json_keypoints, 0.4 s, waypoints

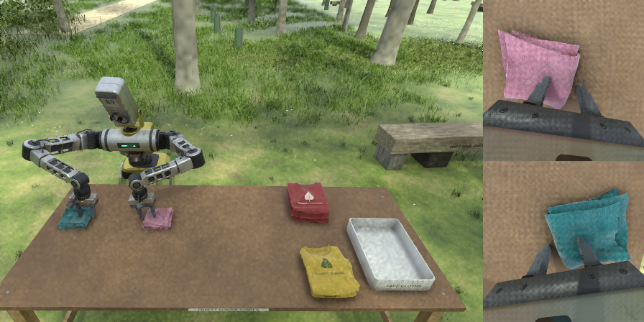R 422 -149 772, 0 -10 -99, -2 -99 10, 52. L 427 144 770, 0 11 -99, -1 -99 -11, 52. Base. Camera 1523 551 1803, -84 3 -54, 3 100 2
{"right": {"points": [422.3, -137.1, 891.4, 422.3, -113.6, 768.4, 421.1, -184.9, 775.7]}, "left": {"points": [426.7, 131.0, 889.5, 426.2, 108.1, 766.3, 427.1, 180.2, 774.2]}, "base": [0.0, 0.0, 0.000]}

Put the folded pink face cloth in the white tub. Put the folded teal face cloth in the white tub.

{"right": {"points": [422.6, -138.5, 877.5, 422.8, -115.0, 754.5, 421.5, -186.3, 761.7]}, "left": {"points": [427.0, 132.5, 874.9, 426.5, 109.7, 751.7, 427.4, 181.7, 759.7]}, "base": [-0.2, 0.0, 0.000]}
